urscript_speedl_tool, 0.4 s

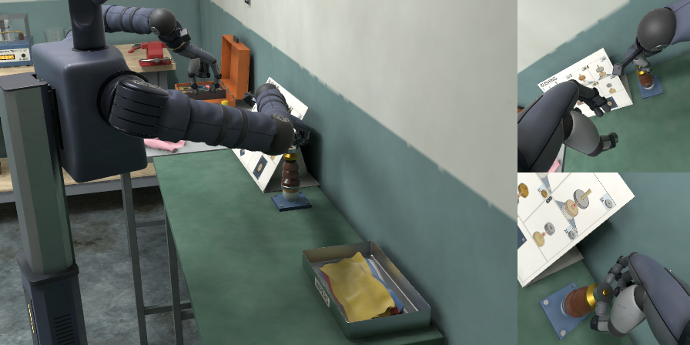R 81 677 1831, 0 100 1, 73 -1 68, 17, tips 17 25 107, 17 69 108, 6 44 69, -10 41 62, -22 40 56. L -163 480 1829, 2 100 -4, -86 0 -52, 33, tips 16 -22 125, 24 -71 126, 6 -71 126, -10 -40 66, -22 -39 59. Base. Camera 843, -1 37 93, 100 2 0

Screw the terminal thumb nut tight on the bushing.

speedl(in_tool([0.000, 0.000, 0.000, 0.00, 0.00, 0.00]), a=5) # right
rq_move(215) # right
set_thumb([-0.042, 0.009, 0.000]) # right
set_index([0.038, -0.011, 0.000]) # right
set_middle([0.000, 0.000, 0.006]) # right
set_ring([0.000, 0.000, 0.006]) # right
set_little([0.002, 0.000, 0.005]) # right
speedl(in_tool([0.000, 0.000, 0.000, 0.00, 0.00, 0.00]), a=5) # left
rq_move(166) # left
set_thumb([0.000, 0.000, 0.000]) # left
set_index([0.000, 0.000, 0.000]) # left
set_middle([0.000, 0.000, 0.000]) # left
set_ring([0.000, 0.000, 0.000]) # left
set_little([0.000, 0.000, 0.000]) # left
set_base([0.000, 0.000, 0.000])
